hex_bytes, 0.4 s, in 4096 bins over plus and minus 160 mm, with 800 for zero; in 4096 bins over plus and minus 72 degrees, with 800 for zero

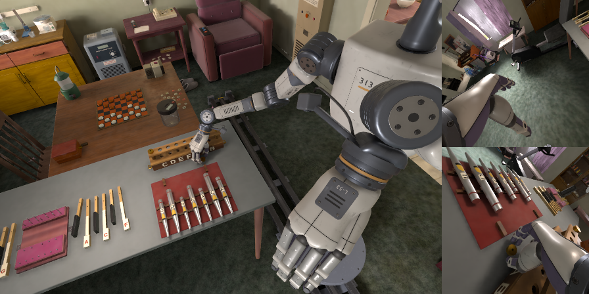R -188 992 835, 0 100 0, -64 0 -77, 33, tips 15 23 124, 24 70 125, 6 71 125, -10 40 66, -22 39 60. L 91 400 161, 0 100 0, 74 0 67, 96, tips 15 12 123, 21 -106 124, 4 -106 125, -13 -107 122, -28 -104 102. Base. Camera 1816, -7 74 67, 100 10 0

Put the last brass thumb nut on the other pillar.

7FF8098618018047FFC4180283D7F08007C68018007C68017FA800803800800800800800800800800800000800800800800800800800800800800800800800800800800800800
